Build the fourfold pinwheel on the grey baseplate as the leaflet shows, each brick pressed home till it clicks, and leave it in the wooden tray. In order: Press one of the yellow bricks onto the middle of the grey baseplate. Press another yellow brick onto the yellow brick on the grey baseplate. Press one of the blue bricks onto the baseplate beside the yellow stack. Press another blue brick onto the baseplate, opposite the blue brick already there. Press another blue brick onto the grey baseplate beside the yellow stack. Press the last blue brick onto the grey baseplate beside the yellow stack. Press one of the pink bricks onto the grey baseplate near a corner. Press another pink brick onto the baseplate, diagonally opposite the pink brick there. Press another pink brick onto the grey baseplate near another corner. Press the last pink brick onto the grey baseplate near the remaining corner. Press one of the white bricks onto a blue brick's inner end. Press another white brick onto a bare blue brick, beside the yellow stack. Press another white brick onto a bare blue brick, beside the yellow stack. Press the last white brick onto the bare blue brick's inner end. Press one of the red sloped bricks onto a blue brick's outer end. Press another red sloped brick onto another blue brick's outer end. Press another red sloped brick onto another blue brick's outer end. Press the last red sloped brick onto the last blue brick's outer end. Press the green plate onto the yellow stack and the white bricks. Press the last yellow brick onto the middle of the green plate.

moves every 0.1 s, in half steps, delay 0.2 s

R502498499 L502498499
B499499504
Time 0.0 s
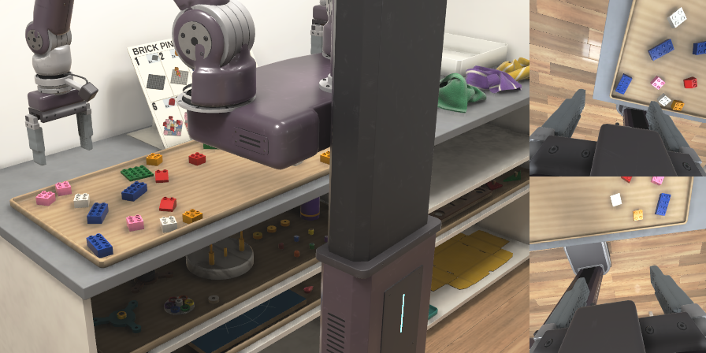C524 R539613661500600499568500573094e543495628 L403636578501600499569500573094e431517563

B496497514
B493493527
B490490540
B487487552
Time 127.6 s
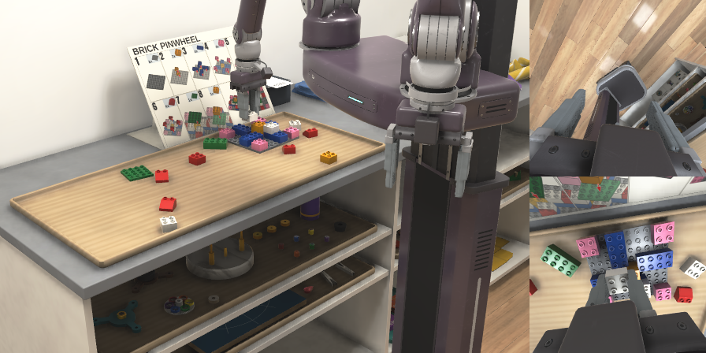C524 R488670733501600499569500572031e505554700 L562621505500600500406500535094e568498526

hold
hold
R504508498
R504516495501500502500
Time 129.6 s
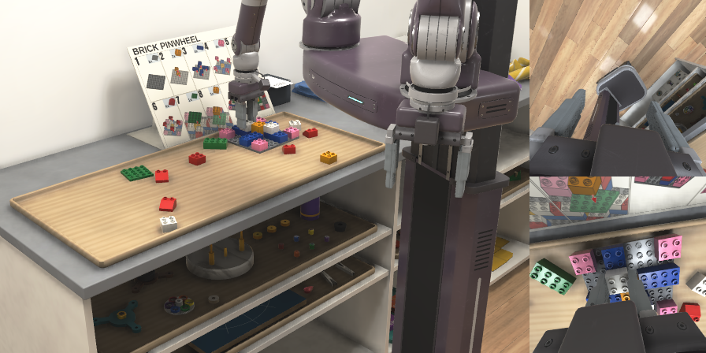C524 R487678736500600501569500572031e504562702 L562621505500600500406500535094e568498526

hold
hold
hold
R501492497
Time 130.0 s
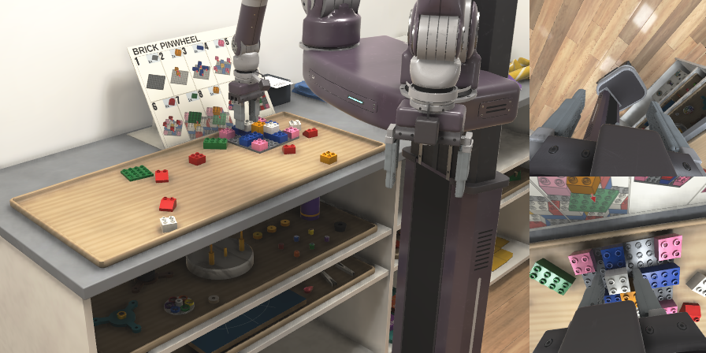C524 R487678736500600501569500572045e504562702 L562621505500600500406500535094e568498526

R501472497
R498452492
R488454457
R476468415
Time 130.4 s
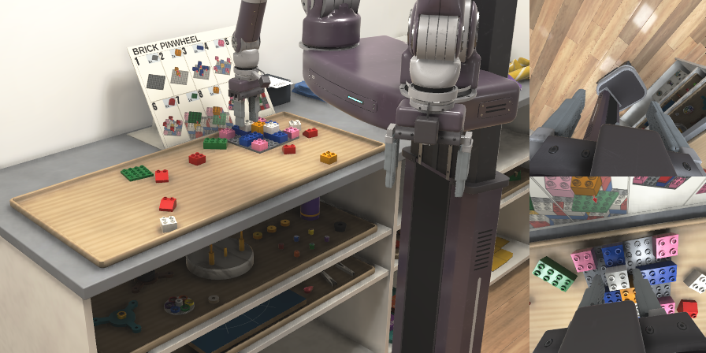C524 R487674736500600501570500572045e504560702 L562621505500600500406500535094e568498526

R467484390499504498500
R464494381497508499500
R464498381498510501500
R464498381498510501500
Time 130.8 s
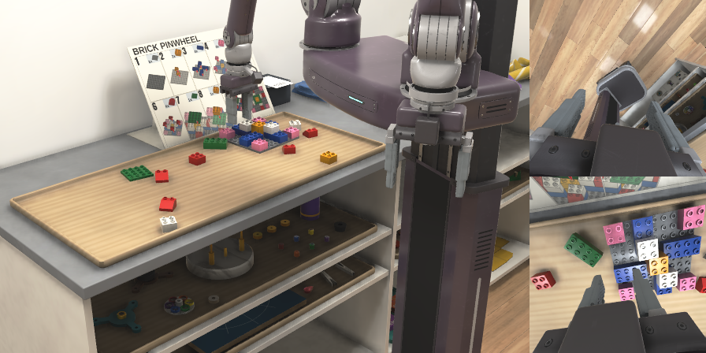C524 R482669717500600501571499570045e500549694 L562621504500600500406500535094e568498526

R466500380498510501500
R466500380498512501500
R466500380497512499500
R466500380497512499500
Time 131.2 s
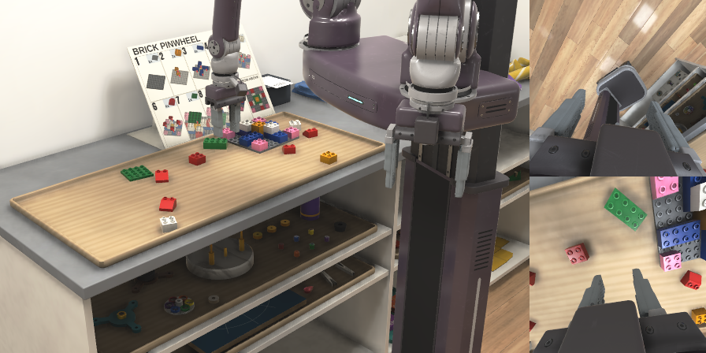C524 R474669692500600501576499565045e490545681 L562621504500600500406500535094e568498526

R465500378498512501500
R467500377498512501500
R465500378498512501500
R465500378498512501500
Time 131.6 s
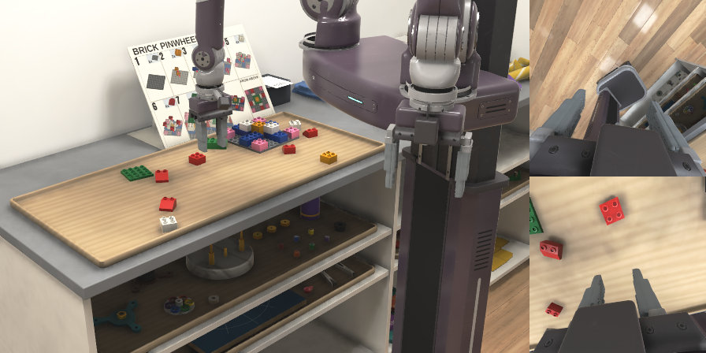C524 R467668667500600501582499557045e481543664 L561621504500600500406500535094e568498526

R465500378498512501500
R467500377498512501500
R468500379496512502500
R465500378496512502500
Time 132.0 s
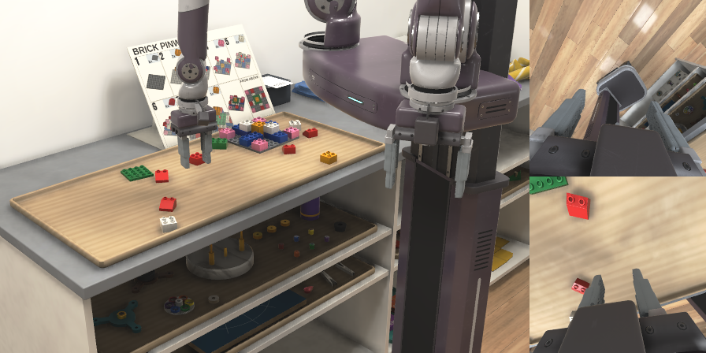C524 R459668641501600501587499549045e475543643 L561621504500600500406500535094e568498526

R467502377497512499500
R466506380496510500500
R470516387496508502500
R474526403
